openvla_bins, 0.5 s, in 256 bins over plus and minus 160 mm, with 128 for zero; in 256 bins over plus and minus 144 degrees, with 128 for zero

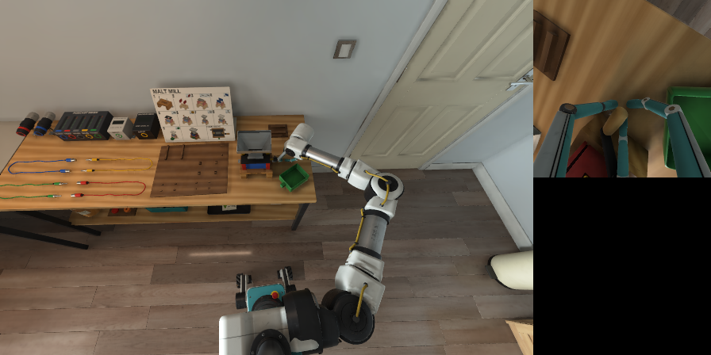R 94 -106 1121, -19 25 95, 7 97 -24, 17, tips 0 -15 200, 13 8 200, -11 8 199. Base. Camera 978, 0 -47 -88

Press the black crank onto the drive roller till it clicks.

125 128 128 128 129 128 28 128 128 128 128 128 128 125 127 129 128 128 128
